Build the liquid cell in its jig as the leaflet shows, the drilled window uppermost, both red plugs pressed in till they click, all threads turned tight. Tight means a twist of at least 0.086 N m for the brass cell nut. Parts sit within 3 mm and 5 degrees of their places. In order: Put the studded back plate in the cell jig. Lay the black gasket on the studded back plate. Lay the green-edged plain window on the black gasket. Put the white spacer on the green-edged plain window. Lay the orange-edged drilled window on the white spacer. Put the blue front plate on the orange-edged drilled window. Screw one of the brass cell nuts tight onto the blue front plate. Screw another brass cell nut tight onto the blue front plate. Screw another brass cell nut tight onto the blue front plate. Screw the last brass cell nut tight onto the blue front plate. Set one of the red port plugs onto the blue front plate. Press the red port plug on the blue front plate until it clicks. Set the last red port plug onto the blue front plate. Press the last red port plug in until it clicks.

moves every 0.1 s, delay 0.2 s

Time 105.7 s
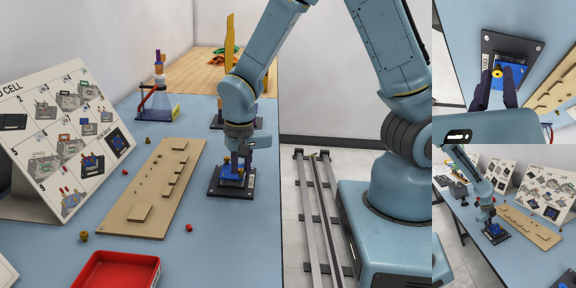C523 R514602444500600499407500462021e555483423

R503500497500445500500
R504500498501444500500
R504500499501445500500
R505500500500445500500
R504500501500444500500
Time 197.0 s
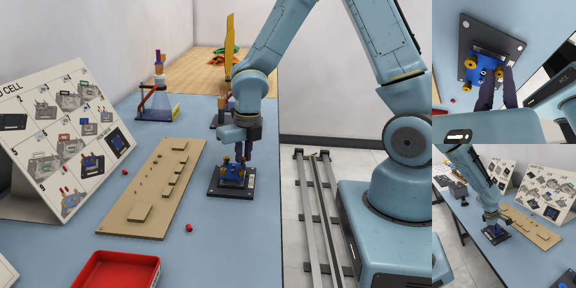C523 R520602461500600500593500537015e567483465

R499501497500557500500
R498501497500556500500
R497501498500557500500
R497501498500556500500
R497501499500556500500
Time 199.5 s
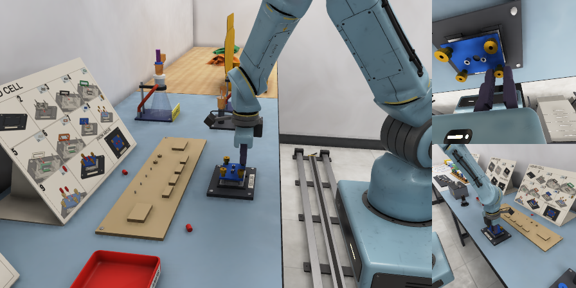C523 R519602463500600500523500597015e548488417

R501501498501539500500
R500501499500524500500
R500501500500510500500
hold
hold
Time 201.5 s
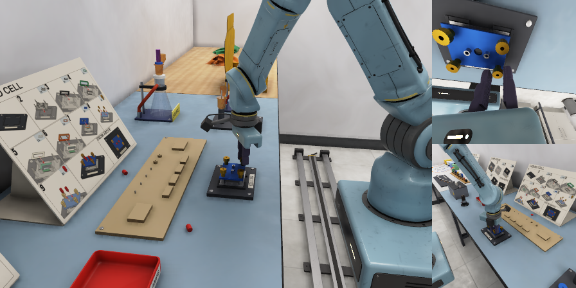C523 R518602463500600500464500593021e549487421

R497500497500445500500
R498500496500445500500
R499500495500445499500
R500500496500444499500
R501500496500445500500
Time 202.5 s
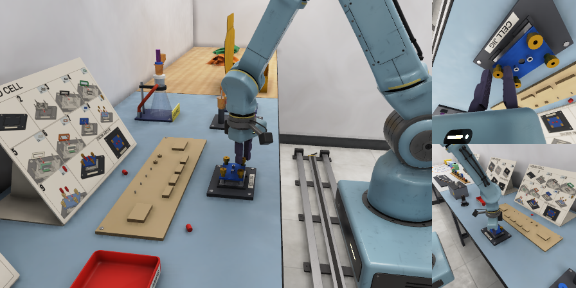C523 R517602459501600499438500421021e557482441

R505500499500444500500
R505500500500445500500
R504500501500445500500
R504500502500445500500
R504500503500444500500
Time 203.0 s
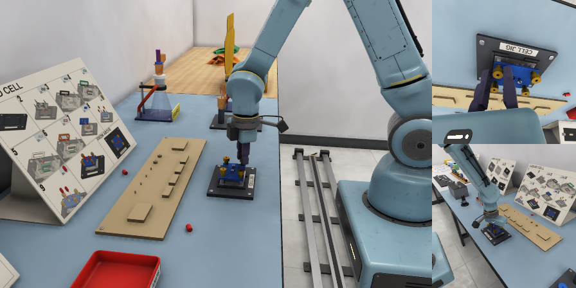C523 R519602458502600499529499404021e561481449

R503500504500444500500
R502500504500444500500
R502500504500444500500
R501500504500444500500
R499500505500444500500
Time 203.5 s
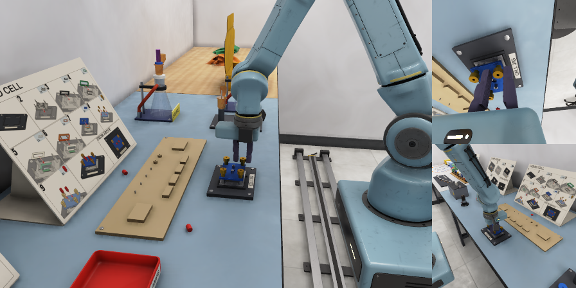C523 R520602460501600500599499488021e565481458

R498500505500445500500
R498500504500447500500
R497500502500456500500
R497500500500468499489
R498500500500483499500
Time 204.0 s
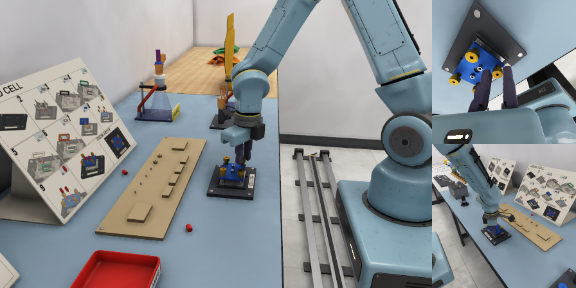C523 R520602463499600500562500578021e568484468

R499500500499495500500
hold
R500500500500502500500
R500501499500512500500
R501501498500525500490
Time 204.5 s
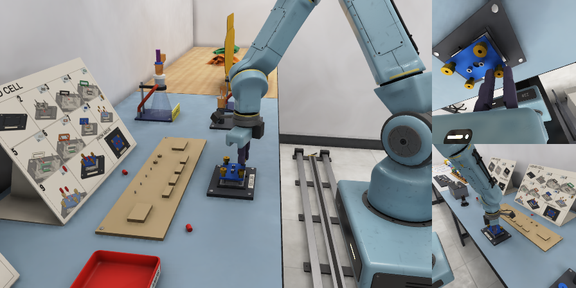C523 R519602462500600499543501590015e568485471

R501501498500539500500
R501501497500550500500
R501501497500556500500
R500501497500556500500
R500501497501557500500
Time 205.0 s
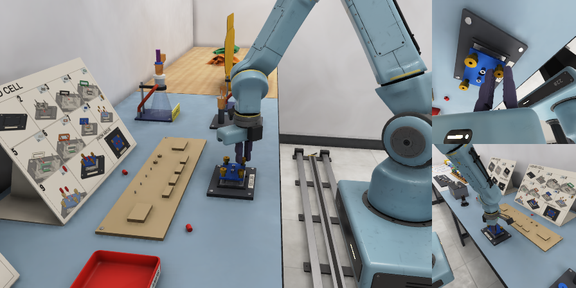C523 R520602462500600499584500554015e567483466

R499501497501557500500
R498501497500556500500
R498501498500556500500
R497501498500556500500
R497501499500557499500
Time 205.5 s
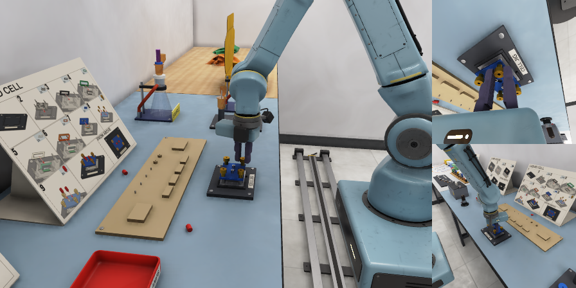C523 R520602460501600499583499444014e564481456

R497501499500557499500
R497501500500556500500
R497501501500557500500
R497501501500557500500
R498501502500556500500
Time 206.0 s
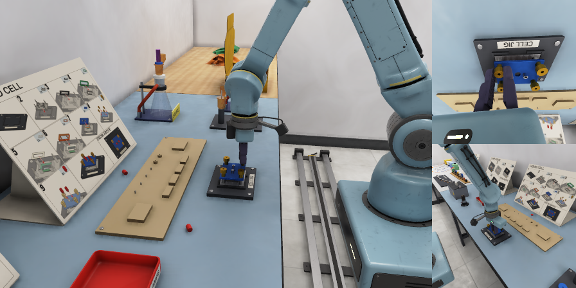C523 R518602459501600499492499400014e560481447

R498501502500555500500
R499501503500556500500
R499501503500556500500
R500501503500556500500
R500501503499556500500
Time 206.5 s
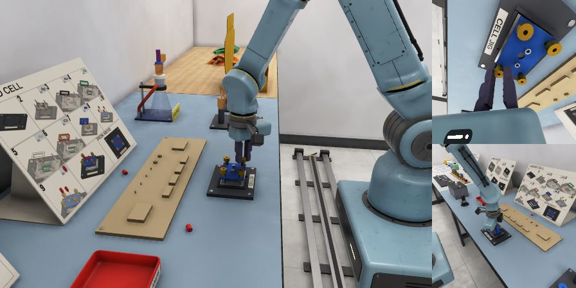C523 R517602460500600499409500458014e557482439

R501501503499556500500
R501501502500556500500
R502501502500555500500
R502501502500556500500
R503501501500556500500
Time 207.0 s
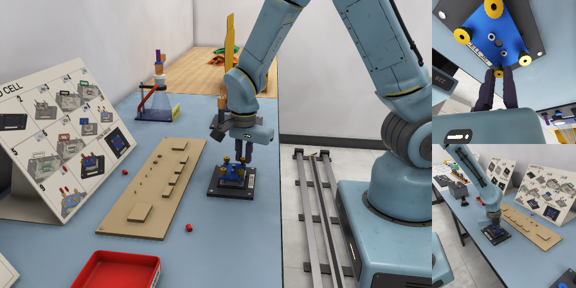C523 R517602462500600500419500559015e553484430

R503501501500556500500
R503501500500555500500
R503501499500555500500
R503501498500555500500
R502501498500554500500
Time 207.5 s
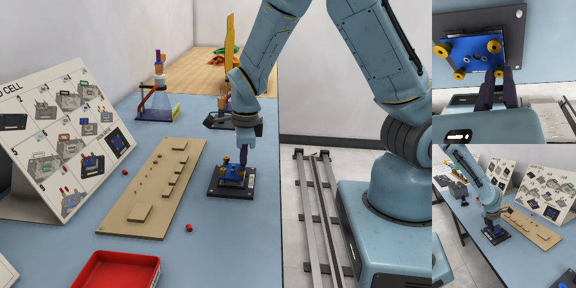C523 R519602463500600500512500599014e548488418

R502501498500544500500
R501501499501532500500
R500501499501517500500
hold
hold
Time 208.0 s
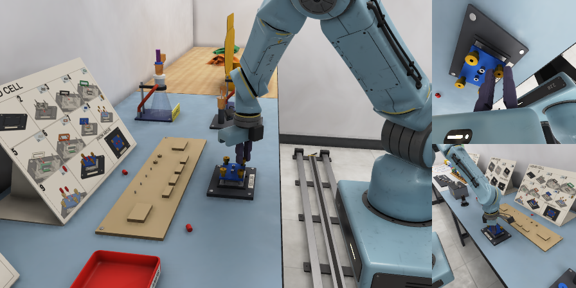C523 R520602462500600501578499563014e542495405

R499501500500499499510
R499501500500499499506
R499501500500499500500
hold
R499500500500497500500
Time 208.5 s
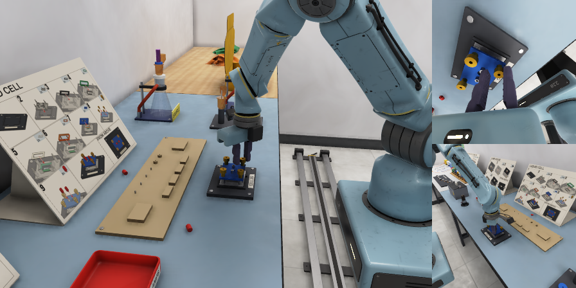C523 R520603462501600502581498559021e542496404

R500500501500486500500
R500500503500472500500
R499500503500458500500
R497500502500447500500
R496500502500442500500
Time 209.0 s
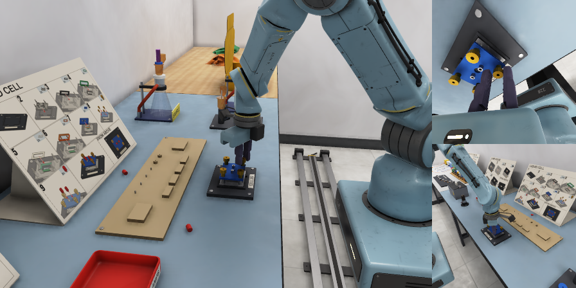C523 R520603463501600502561498579021e543494407

R495499502500442500500
R495499500500441500500
R496500499500443499500
R496501498500442499500
R496500497499442500500
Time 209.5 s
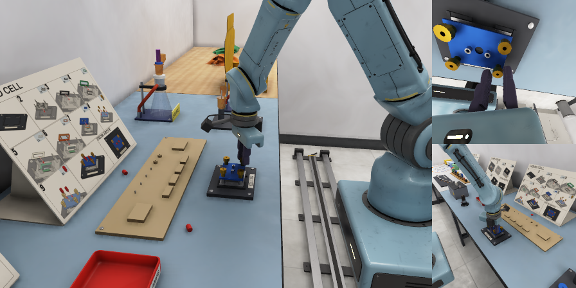C523 R517602463500600501458499591021e549487422

R497500496499442500500
R498500495500442500500
R499500495500441500500
R501500496500442500500
R501500496500442500500
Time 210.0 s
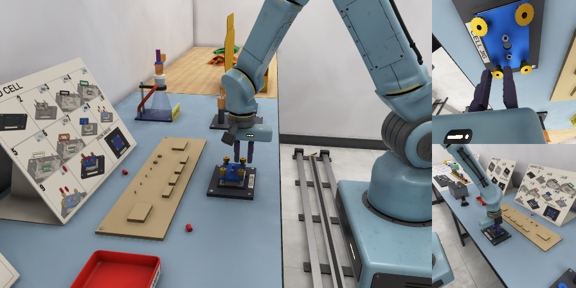C523 R516603461500600499400500505021e553483433

R502500495500443500500
R503500496500442500500
R504500497500442500500
R504500498500442500500
R505500499500442500500
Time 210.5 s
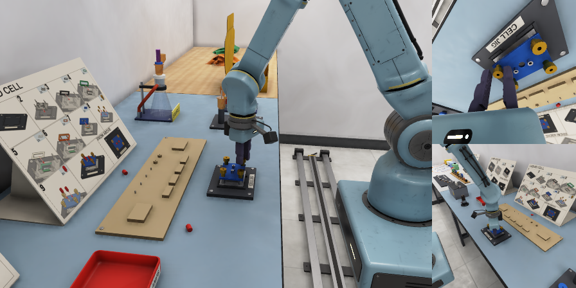C523 R517603459501600498451499413021e557482442

R505500500500442500500
R505500501500442500500
R504500502500442500500
R504500503500442500500
R503500504500442500500
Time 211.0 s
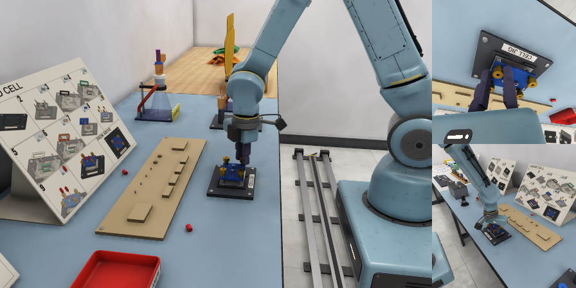C523 R519602459502600499556498417021e561481450

R502500504500442500500
R501500504499442500500
R501500504499444500500e508504523
R499500504500453500500e506504520
R498500502500468500489
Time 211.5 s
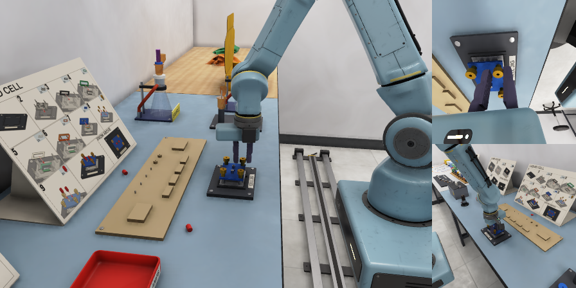C523 R520602461501600500599499512021e565482460

R498500501500482500500
hold
hold
hold
hold
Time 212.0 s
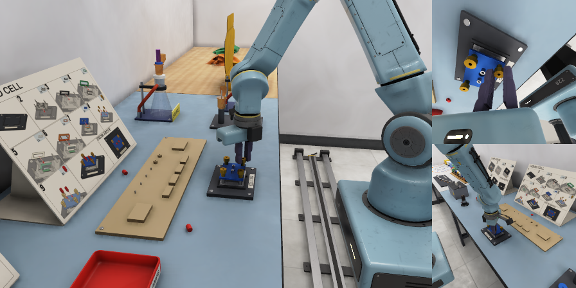C523 R520602462501600500586500551015e567483466

R500500500500502500490
R500501499500512500500
R499501498500525500500
R499501497500540500500
R499501497500551500500
R498501497500556500500
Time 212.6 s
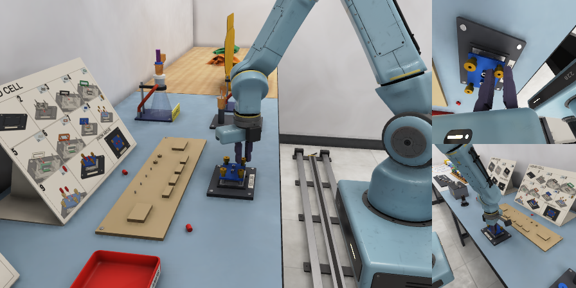C523 R520602461501600500594499533015e566483464

R498501497500558500500
R497501498500557500500
R497501498501557500500
R496501499501558500500
R496501500500558500500
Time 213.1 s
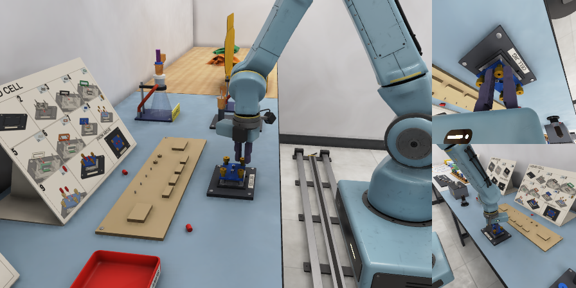C523 R520602460501600499584498446015e563481455

R496501501500558500500
R497501501500558500500
R497501502500557500500
R498501502500558500500
R498501503500558500500
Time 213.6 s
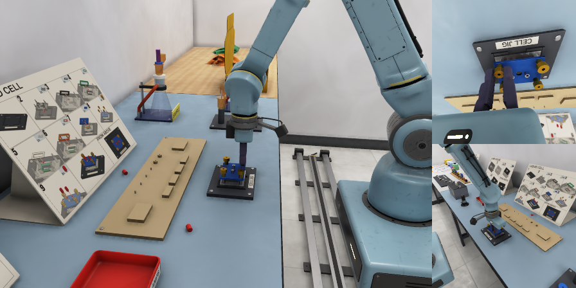C523 R518602459501600499482499402015e560481447

R499501503500558500500
R500501503500557499500
R500501503500557500500
R501501503500557500500
R501501503500557500500
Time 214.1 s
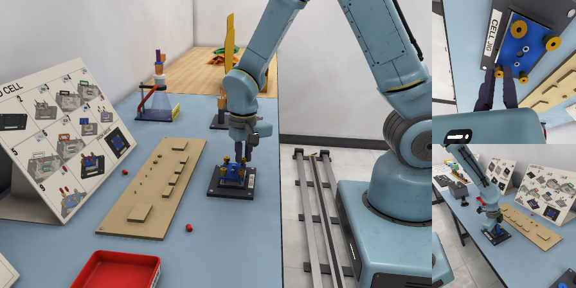C523 R517603461501600499405500470015e556482438

R502501502500556500500
R502501502500556500500
R503501501500556500500
R503501501500557500500
R503501500500557500500
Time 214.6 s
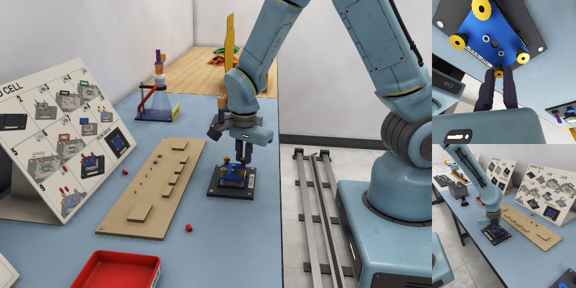C523 R517603462500600500428500569015e552484428

R503501499500557500500
R503501499500557500500
R503501498500555500500
R502501497500544500500
R501501497500533500500
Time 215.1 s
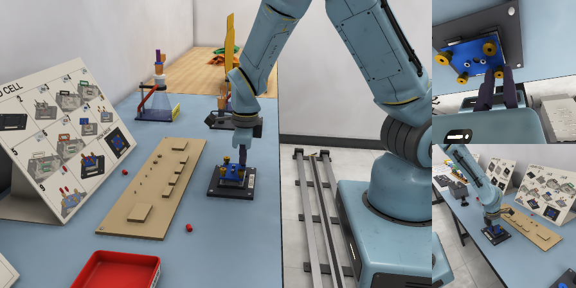C523 R519603463501600501527499596015e546490415

R500501498500518500500
R500501498
hold
hold
R500501498500509500500
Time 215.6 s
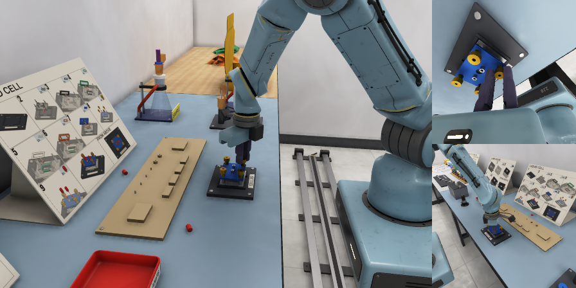C523 R520603463501600501571498571015e543494407

R500501497500517500500
R500501497499513500500
hold
hold
R499501498500500500510
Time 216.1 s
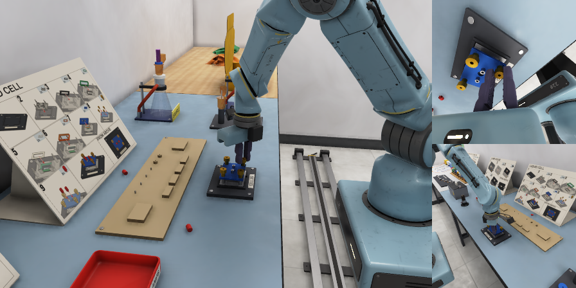C523 R520603462501600502581498558015e542496405

R499501498500500500506
hold
hold
R500500499
R501495500
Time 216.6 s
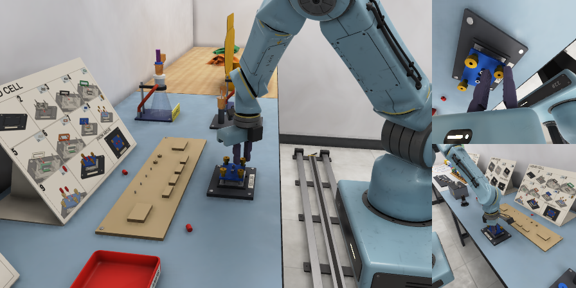C523 R520603462501600502582498557022e542496405

R501490501499496499500
R496488502500483496500
R489488502501469492500
R485492501501457488500
R483496501500451486500
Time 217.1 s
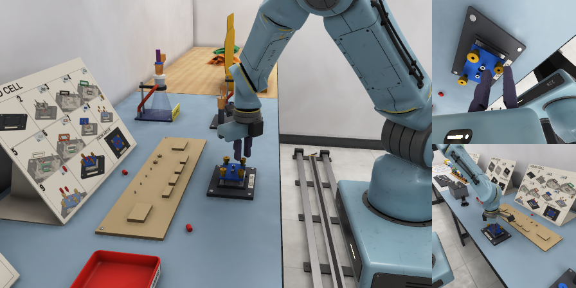C523 R519599463503600502576497565021e544494405

R481499502498449485500
R480499502497448485500
R480499503496448485500
R480499502495450484500
R479500502495449483500
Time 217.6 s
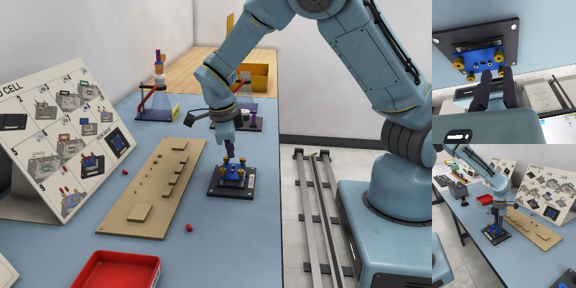C523 R510597463523597512493490599021e541496408

R479501503494450483500
R479500503493450482500
R478501503493450481500
R477501502493450481500
R477501502493450480500
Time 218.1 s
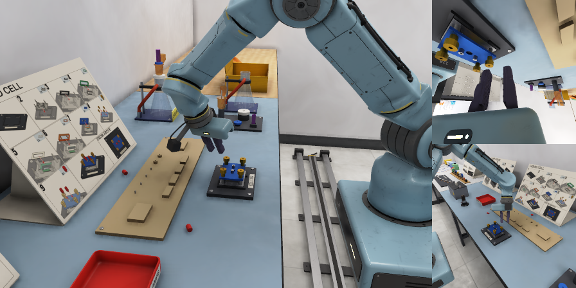C523 R498597465534590529415516550021e535500413

R477502502493450479500
R476502502493451479500
R476502502494452478500
R476502502495452477500
R475503502496452477500
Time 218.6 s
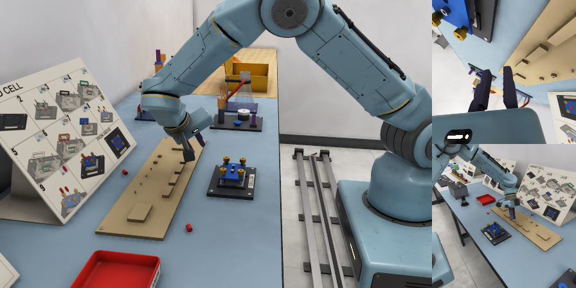C523 R486598466530582548423551461021e531504416

R474503502497451476500
R475504501499452476500
R474504501500452476500
R474504501502452475500
R473505501504452475500
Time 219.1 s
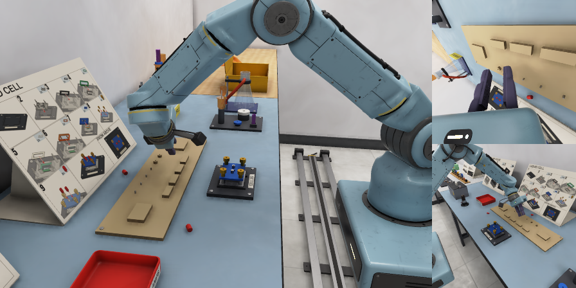C523 R472599467514576563509563423021e527508418

R473505500505453476500
R473505500507452476500
R473506500509453476500
R472507499512452476500
R472508500514453478500
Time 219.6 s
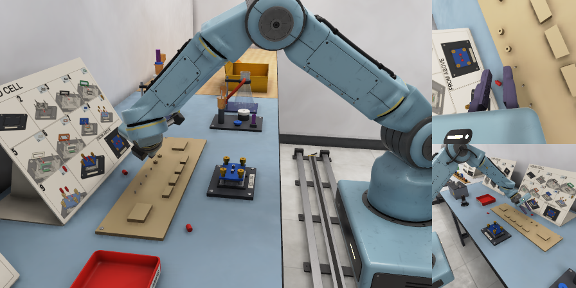C523 R457602467487571570587542474021e525511419

R475510499515456480500
R482513500511469486500
R491514500506484493500
R496510500503493497500
R498505500501497499500
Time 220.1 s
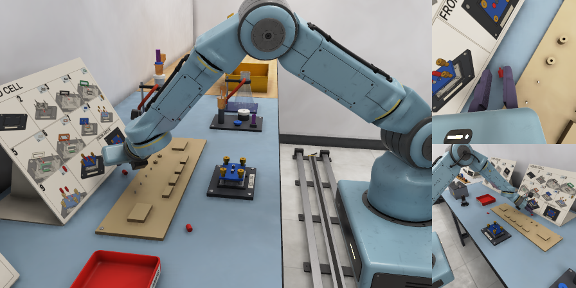C523 R444607466460565564587504550021e522515419

R499502500
hold
hold
hold
R500505500
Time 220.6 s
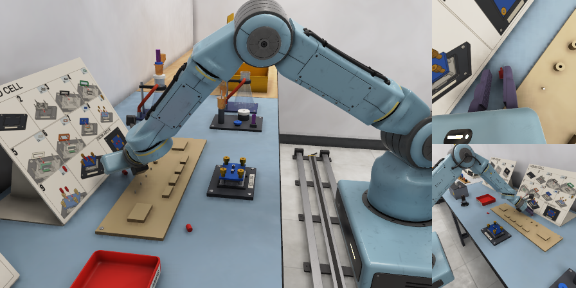C523 R443610466456565562581499559021e521518419

R500509500501499500500
R499509500
R499506500
hold
R500501500
hold
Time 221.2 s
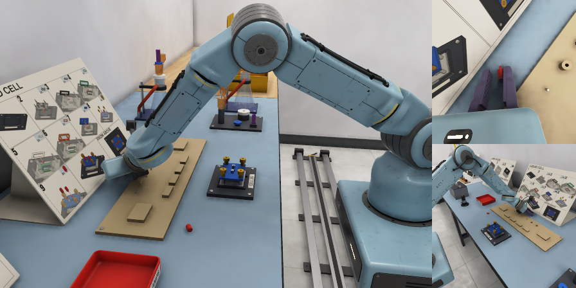C523 R442614466455564562580498559020e519520417

R500501500500500500487
hold
hold
hold
hold
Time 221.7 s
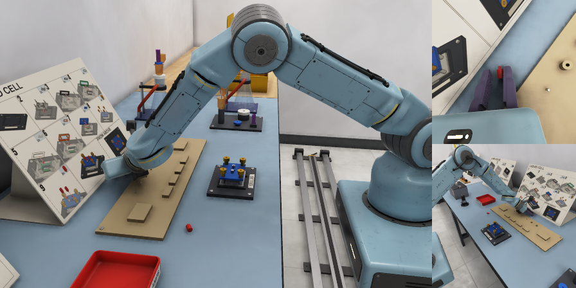C523 R442614466455564562580499559020e519520417

hold
hold
hold
hold
hold
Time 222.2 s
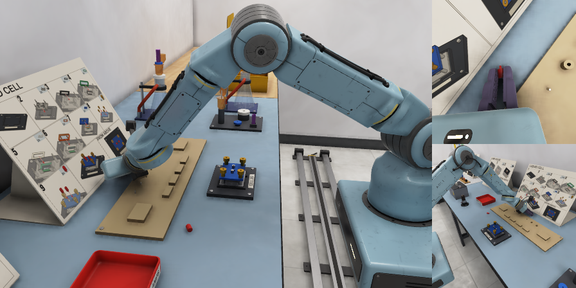C523 R442614466455564562580499560010e519520417

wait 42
R505492499496501501500
R512485497491502503500
R527482494480505507500
R540486490470508509500e532453533
R546487490466510508500e537454544
R544489490465510506500
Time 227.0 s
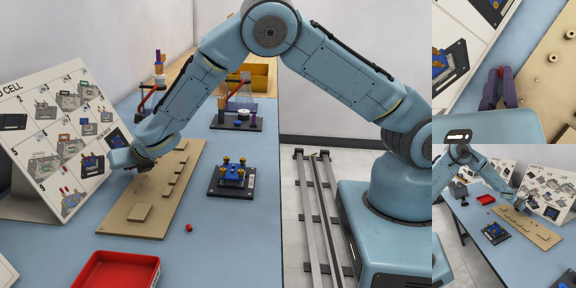C523 R446609465454568557582507557010e525511421

R544491489465511504500e534469528
R546490490465512502500e530474513
R545491490466512499500e526479507
R544491490466512497500e524483510
R546492491466513494500e523486516
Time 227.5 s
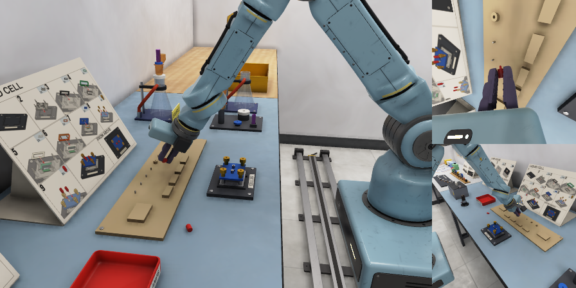C523 R472602459452587512587545518010e544491438

R548491490465514491500
R551491489464514488500
R551493489464513486500
R547495490468511485500
R532502494478507489500
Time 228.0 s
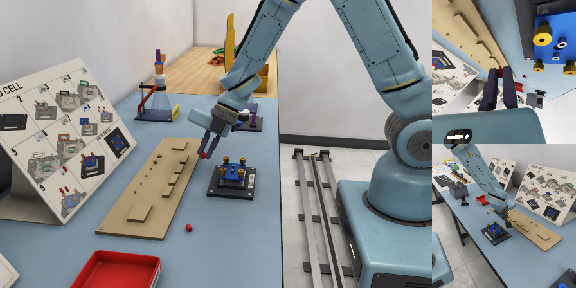C523 R497596453460586467590530469010e556483446

R516509497489503494500
R506510499495501497500
R503506499498500498500
hold
hold
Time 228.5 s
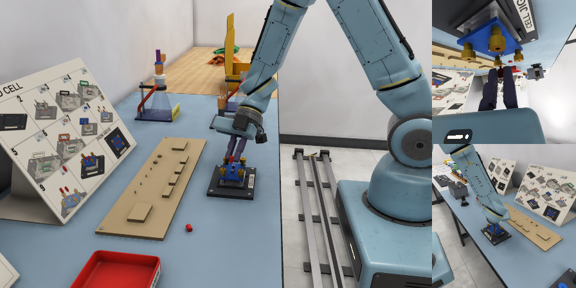C523 R512597450468576443588501453010e556485455

hold
hold
hold
R500505500499500500500
R501510499
R501509499499500500500
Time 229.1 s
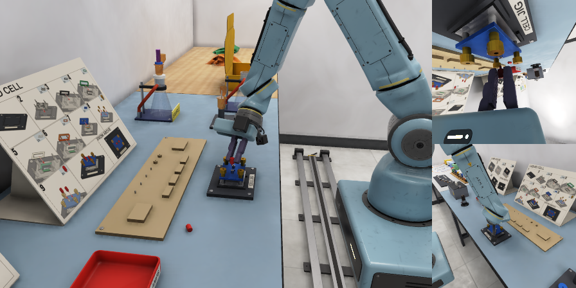C523 R512598450469576442588500453010e556485455

R500505500
R500503500
R500503500
R500503500
R499503500
